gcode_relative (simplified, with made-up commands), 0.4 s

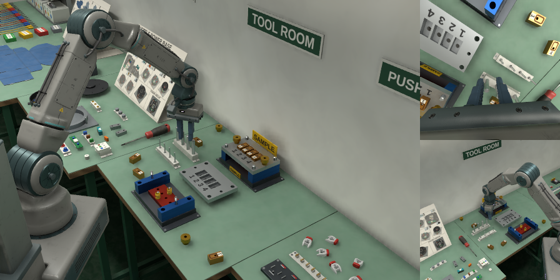R 511 -281 114, 0 0 -100, 15 99 0, 24. Base. Camera -789 -606 943, 83 15 -53, 18 -98 0

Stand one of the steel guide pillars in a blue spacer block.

G91 G1 X29.3 Y-12.8 Z-10.7 A0.5 B0.1 C6.3 S24.5
